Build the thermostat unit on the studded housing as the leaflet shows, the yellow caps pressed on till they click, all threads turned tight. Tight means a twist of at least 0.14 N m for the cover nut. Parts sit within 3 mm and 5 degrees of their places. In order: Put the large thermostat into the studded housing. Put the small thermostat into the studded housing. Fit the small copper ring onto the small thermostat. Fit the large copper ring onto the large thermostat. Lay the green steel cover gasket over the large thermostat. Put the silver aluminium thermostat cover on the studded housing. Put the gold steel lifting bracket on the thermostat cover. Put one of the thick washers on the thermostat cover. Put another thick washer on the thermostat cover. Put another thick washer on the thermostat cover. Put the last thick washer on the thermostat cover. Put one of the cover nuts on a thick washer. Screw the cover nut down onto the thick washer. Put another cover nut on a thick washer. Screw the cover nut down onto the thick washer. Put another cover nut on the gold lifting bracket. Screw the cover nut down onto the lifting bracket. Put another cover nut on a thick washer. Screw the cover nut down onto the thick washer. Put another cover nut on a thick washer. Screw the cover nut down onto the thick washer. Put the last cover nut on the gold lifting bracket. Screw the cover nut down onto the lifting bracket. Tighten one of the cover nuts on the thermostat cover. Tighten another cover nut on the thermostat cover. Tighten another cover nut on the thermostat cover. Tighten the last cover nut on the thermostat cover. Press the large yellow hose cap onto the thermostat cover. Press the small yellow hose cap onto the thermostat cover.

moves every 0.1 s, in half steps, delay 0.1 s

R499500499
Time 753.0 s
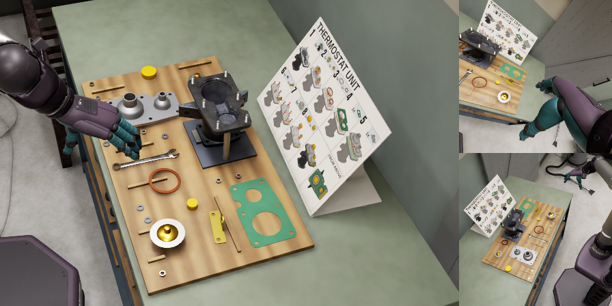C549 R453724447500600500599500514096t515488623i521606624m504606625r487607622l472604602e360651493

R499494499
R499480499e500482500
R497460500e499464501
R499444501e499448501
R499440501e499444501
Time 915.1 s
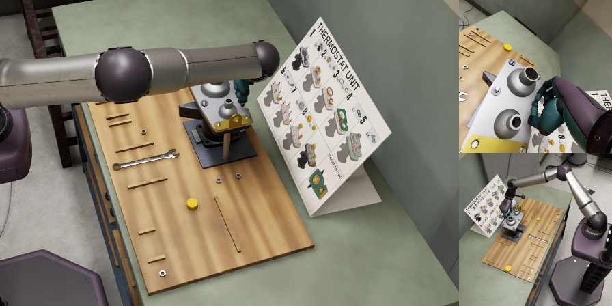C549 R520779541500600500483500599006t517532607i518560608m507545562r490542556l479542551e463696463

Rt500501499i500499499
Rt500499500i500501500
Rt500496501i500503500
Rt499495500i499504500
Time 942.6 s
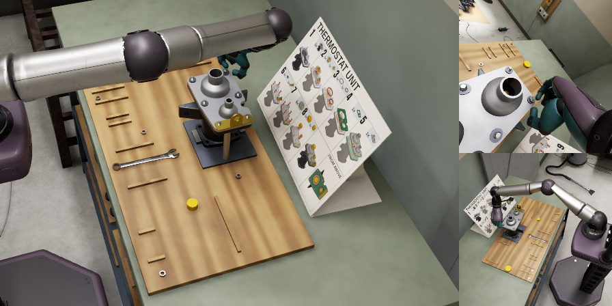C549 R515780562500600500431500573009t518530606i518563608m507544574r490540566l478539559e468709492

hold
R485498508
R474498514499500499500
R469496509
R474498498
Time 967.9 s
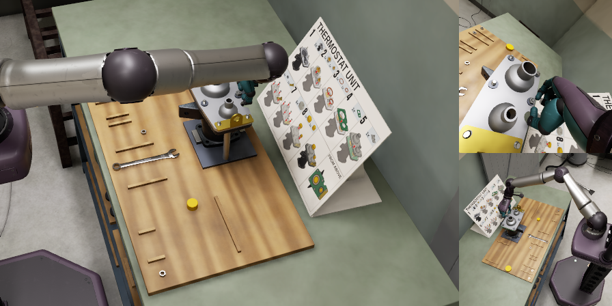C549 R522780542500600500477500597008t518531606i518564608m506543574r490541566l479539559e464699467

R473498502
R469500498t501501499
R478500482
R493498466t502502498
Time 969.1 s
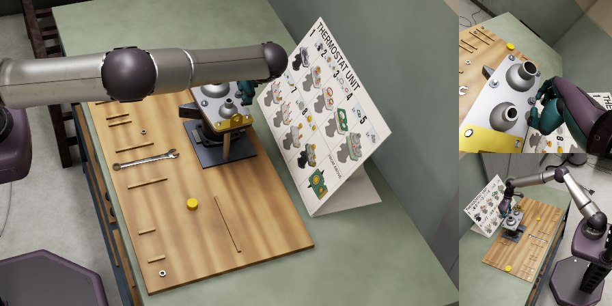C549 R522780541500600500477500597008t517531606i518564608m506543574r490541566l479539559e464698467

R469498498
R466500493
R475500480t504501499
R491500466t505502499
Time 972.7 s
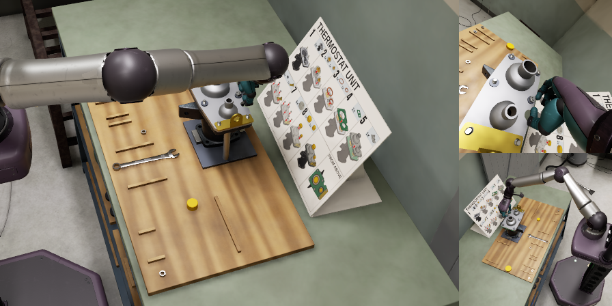C549 R523780540500600500477500597009t518530606i518564608m506543574r490541566l479539559e464699467

hold
hold
R490498513
R482498525
R478498523
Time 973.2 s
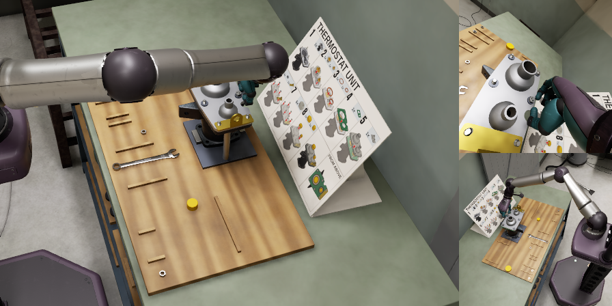C549 R523780541500600500477500597009t518530606i518564608m506543574r490541566l479539559e464699467

R476498511
R473498502
R469500498501500501500
R478500482
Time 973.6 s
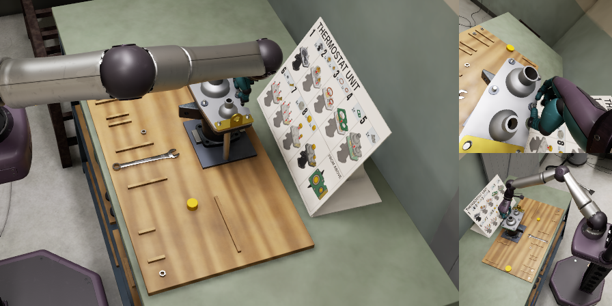C549 R520779542501600500477501597010t516529607i518564608m506543574r490541566l479539559e464697467

R492500468t502502499
R510500471
R521498487
R527500498
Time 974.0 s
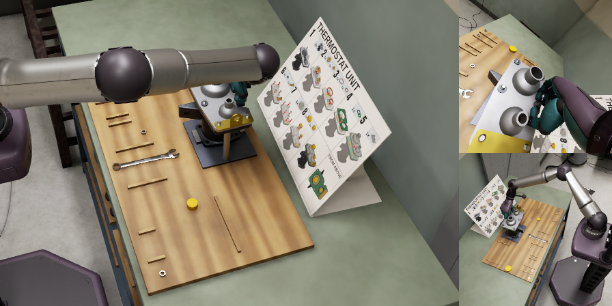C549 R519780539500600500476500597009t518531606i518564608m506543574r490541566l479539559e463696464

R528500502
R516500518t500499500
R500500535
R484498532
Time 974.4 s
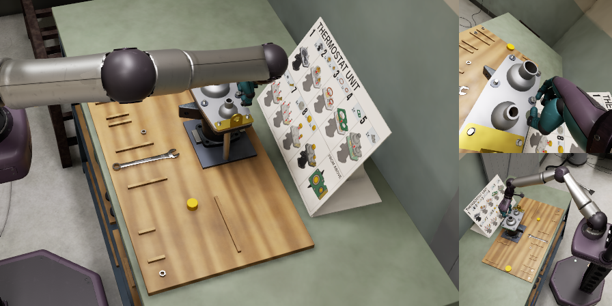C549 R522780541500600500477500597009t518530606i518564608m506543574r490541566l479539559e464698467

R475498515
R469498498
R466498495t501502499
R477498481
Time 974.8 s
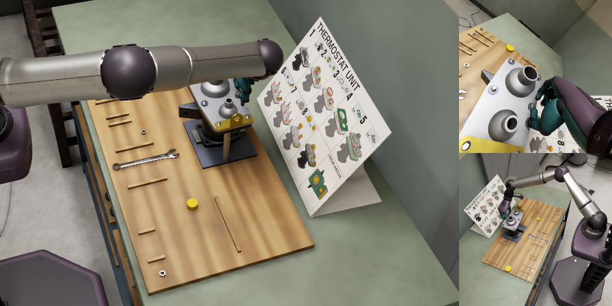C549 R520780543500600500477500597010t516529607i518564608m506543574r490541566l479539559e464697467

R493500466
R509500470t501503499
R519498485t500501500
R525498499
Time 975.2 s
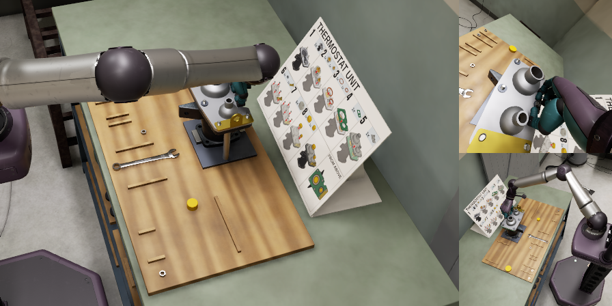C549 R519780539500600500476500597008t518531606i518565608m506543574r490541566l479539559e463696464

R530498503t500499500
R518500519
R500500535
R484498532
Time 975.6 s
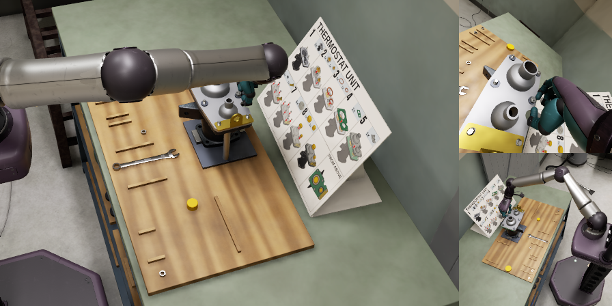C549 R523780541500600500477500597009t518530606i518564608m506543574r490541566l479539559e464698466

R475498515
R469498498e492490482
R464500494
R474500478t505501500
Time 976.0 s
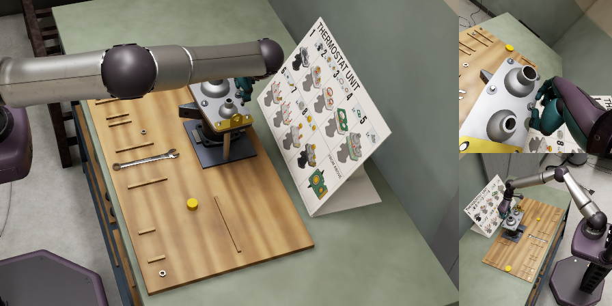C549 R520780543501600500477500597009t514529607i518564608m506543574r490541566l479539559e464697467

R491498466t504502499
R510500471t503502499
R521498487t500500499
R524500504t499500500
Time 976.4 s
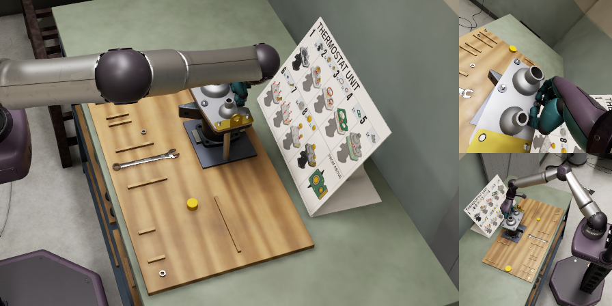C549 R519780539500600500476500597009t519531606i518565608m506543574r490541566l479539559e463697464

R526500511
R519500507
hold
hold
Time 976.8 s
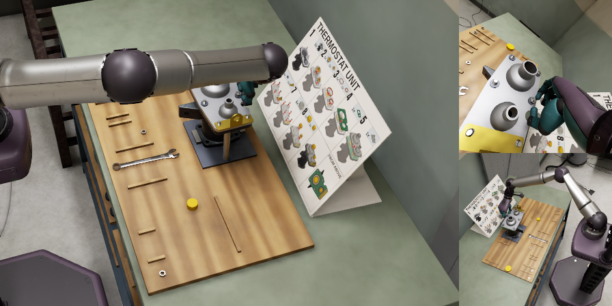C549 R523780540500600500477500597008t518531606i518564608m506543574r490541566l479539559e464699466

hold
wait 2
R492498514
R485498524
R478498523
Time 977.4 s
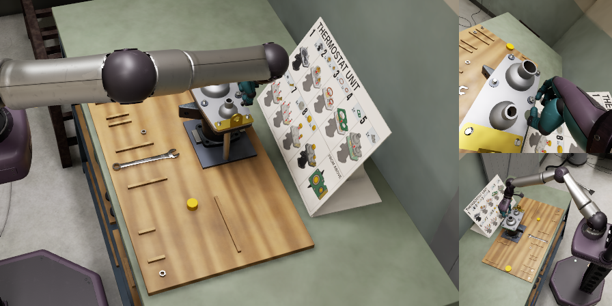C549 R523780541500600500477500597008t518531606i518564608m506543574r490541566l479539559e464699467

R476498511
R473498502
R469500501500500500500
R477500484t502501499
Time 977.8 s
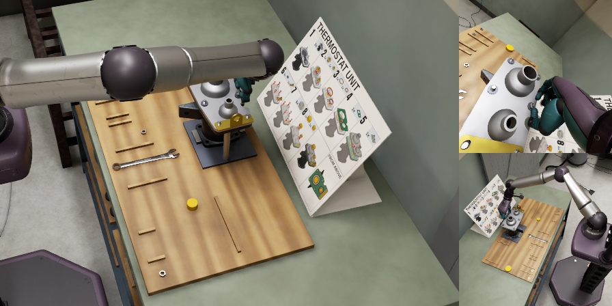C549 R520779543500600500477500597009t516529607i518564608m506543574r490541566l479539559e464697467

R492502468
R508500471
R521498484
R527498498
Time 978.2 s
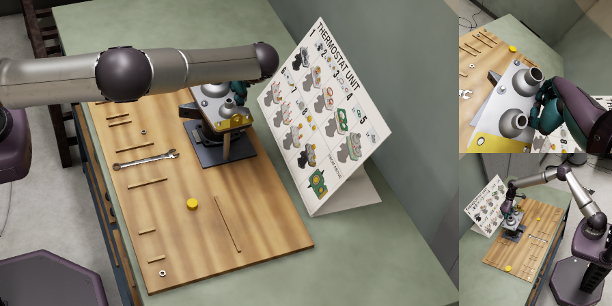C549 R518780539500600500477500597009t518530606i518564608m506543574r490541566l479539559e463696463

R527500503
R515500519
R500500535
R484498532
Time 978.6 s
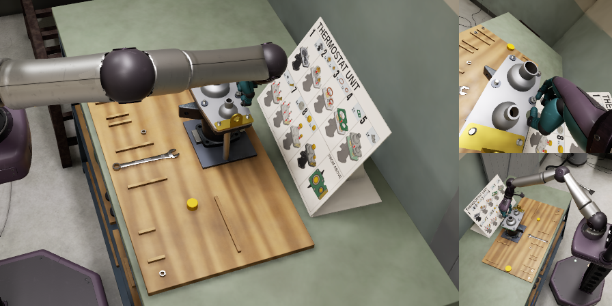C549 R523780541500600500477500597009t518530606i518564608m506543574r490541566l479539559e464699467

R475498515
R469498498
R464498494
R474498478
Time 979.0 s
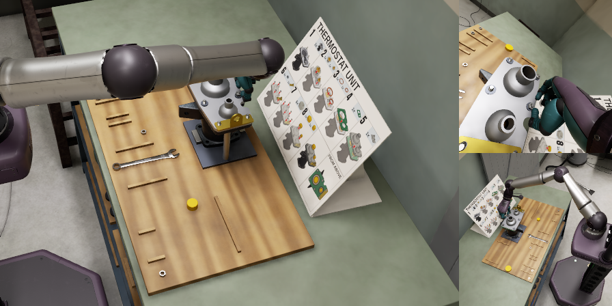C549 R520780543501600500477501597009t513529607i518564608m506543574r490541566l479539559e463696466

R486498465t506502499
R508500471
R521500487t500501500
R525500499t499500500
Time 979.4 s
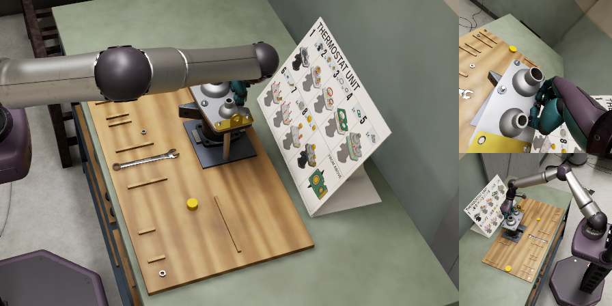C549 R518779539500600500477500597008t519531606i518564608m506543574r490541566l479539559e463696464

R528500502
R518500519
R500500535
R484498532
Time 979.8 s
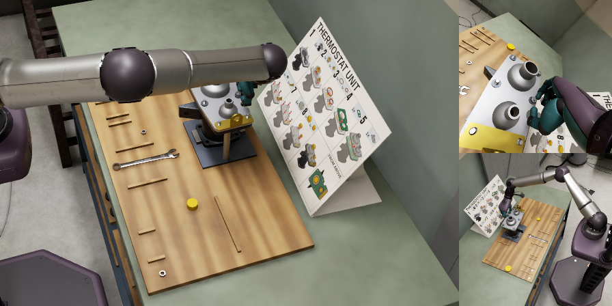C549 R522780540500600500477500597008t518531606i518564608m506543574r490541566l479539559e464698466

R474498514
R469498498
R466498495
R475498482
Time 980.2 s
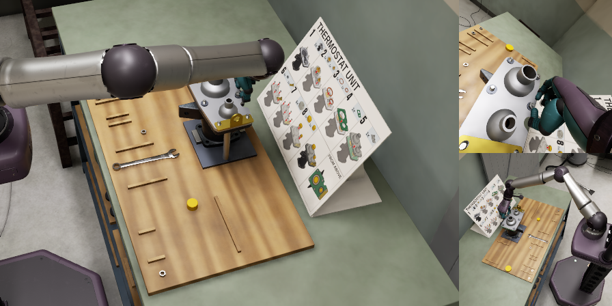C549 R521780543501600500477501597009t515529607i518564608m506543574r490541566l479539559e464697467

R489498468t503502498
R509500473
R521498487
R526500505t500500501
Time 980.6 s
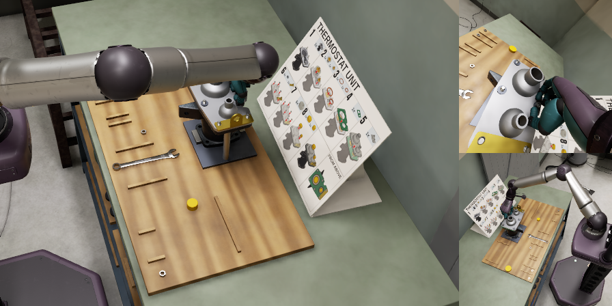C549 R519780539500600500477500597008t518531606i518564608m506543574r490541566l479539559e463696464

R529498510
R520500508
hold
hold
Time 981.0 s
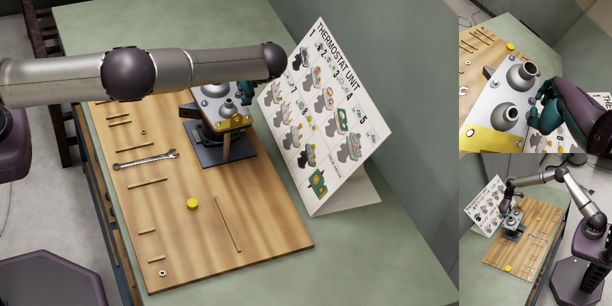C549 R523780540500600500477500597008t518531607i518564608m506543574r490541566l479539559e464698467

hold
R499462499500504500500t500498500i500502500e494486495
R494428500500510500500
R469400501500522500500i500501500
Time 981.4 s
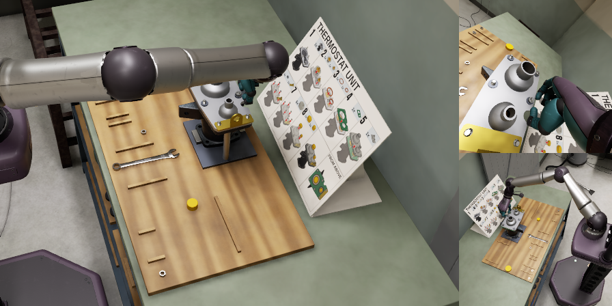C549 R523775540500600500479500598010t518529607i518565608m506544574r490541566l479539559e463696466

R431402503500534500500
R388430505500546500500
R357462506500554500500
R339486508500558500500
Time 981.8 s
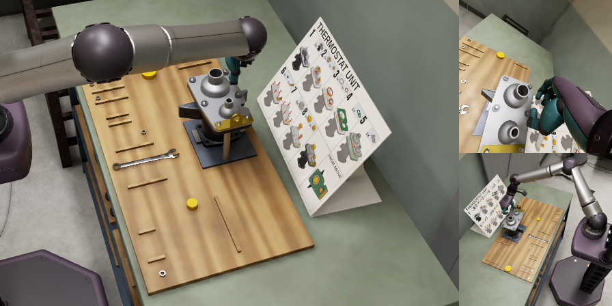C549 R512763541500600500497500600011t518529607i518565608m506544574r490541566l479539559e455682461

R332498506500562500500
R329502506501562501500
R330510505501562501500
R340532506500558500500
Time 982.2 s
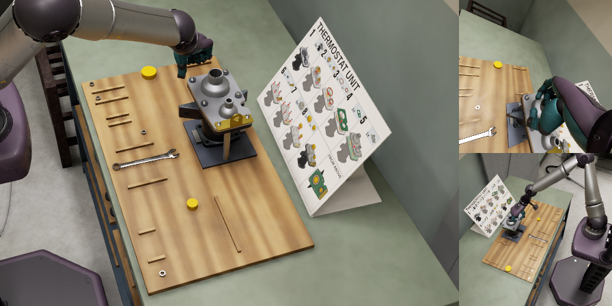C549 R481762543500600500536500593011t518529607i518565608m506544574r490541566l479539559e431655463

R359562504500554500500
R401600503500544500500
R442632500501534499500
R476652496500520500500
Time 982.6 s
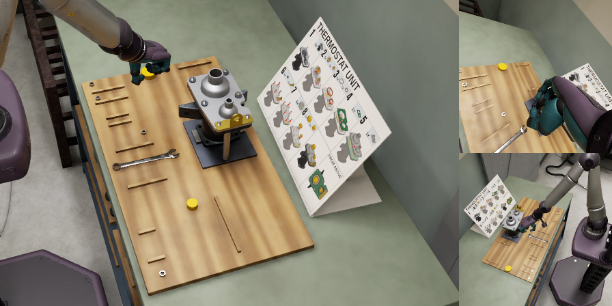C549 R463773544500600500559500581011t518529607i518565608m506544574r490541566l479539559e423648475

R491662497e647614554
R498658496
R497648497
R497628497
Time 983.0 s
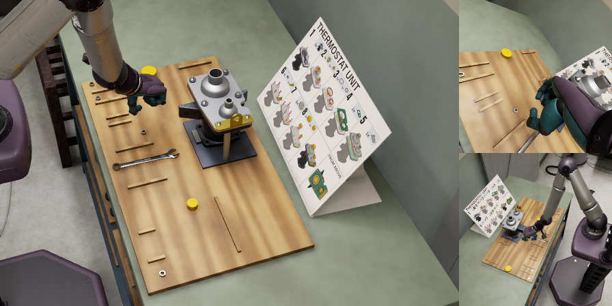C549 R462802544499600500564500577011t518529607i518565608m506544574r490541566l479539559e450670486

R496606499
R497568497
hold
hold
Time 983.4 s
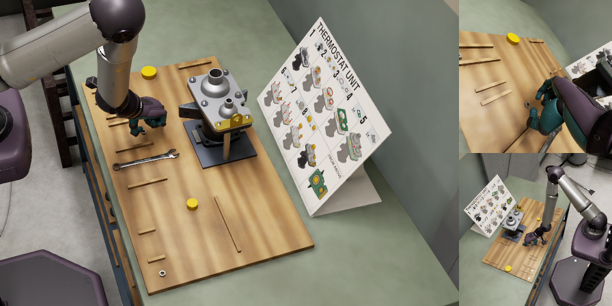C549 R461816544500600500563500577011t518529607i518565608m506544574r490541566l479539559e459684489

R499500499
hold
hold
R494512503500504500500
R490524507500508500500
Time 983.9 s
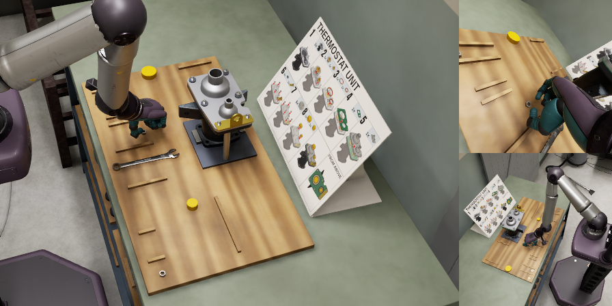C549 R461817544500600500564500577011t518529607i518565608m506544574r490541566l479539559e459684489

R489534509
R490532507
hold
R497510500501502499500
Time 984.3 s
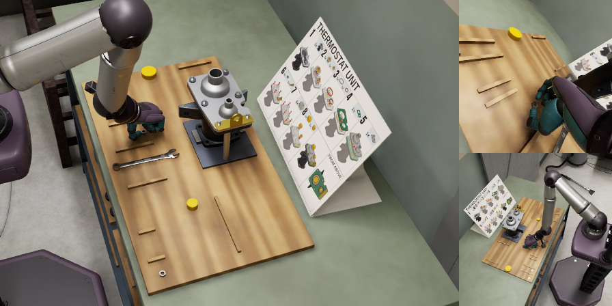C549 R460822545500600500566500575011t518529607i518565607m506544574r490541566l479539559e462689493

hold
Rt499505500i500495501
Rt500505500
hold
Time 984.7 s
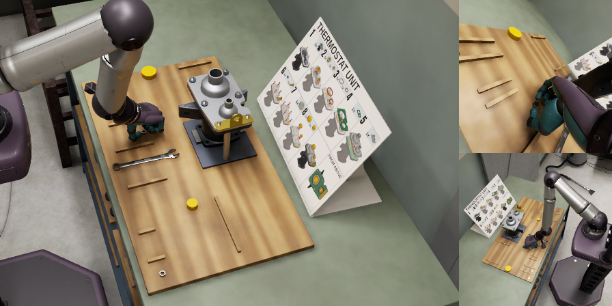C549 R460822546501600501567499575007t517532607i518563608m506543574r490541566l479539559e462690493

Ri500495500
Ri501495500
Rt500498500
Rt500500499i500498499r500500499
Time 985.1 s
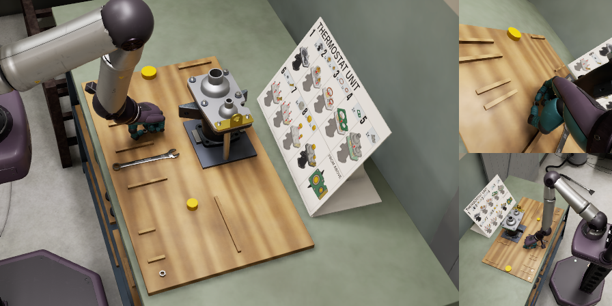C549 R460822546501600501567499574004t518533606i518560608m506543574r490541566l479539559e462690493

Rt500503498i500495498m500500497r500500497l500500498
Rt501505498i501494498
R496502496t500504498m500500497r500500497l501500497
Rm500500497r500500497
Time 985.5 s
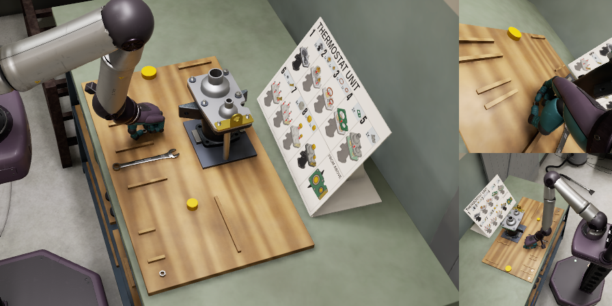C549 R460822546501600501567499574002t518534605i518559607m506543571r490540563l479539557e462690493

Rt500504499m500500497r500500497l501500498
Rm500500497r500500497l500500498
Rm500500497r500500497l500500498
Ri501494498m500500497l500500498
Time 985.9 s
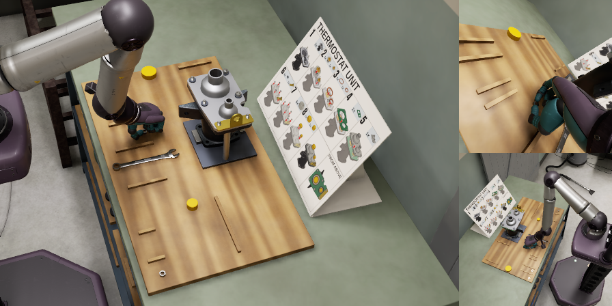C549 R460822546501600501567499574002t518535606i519559607m506544567r490540560l479539555e462690493

Rm500500497r500501497l500501498
hold
Rm500501498l500501498
Rr499501499
hold
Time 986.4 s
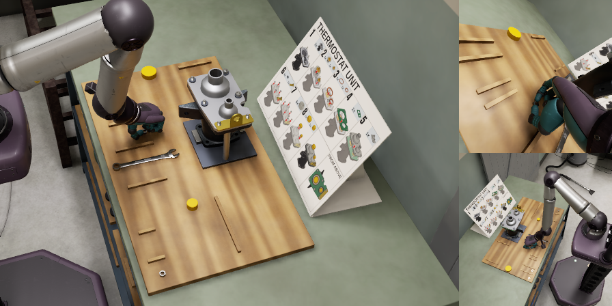C549 R460822546501600501567499574002t518535606i519559607m506544564r491541557l479541552e462690493

R496498496
R496478496m500501499r500501499l500501499
R496452496
R499416499499500499500e453412491
R497390500496500499500e428382495
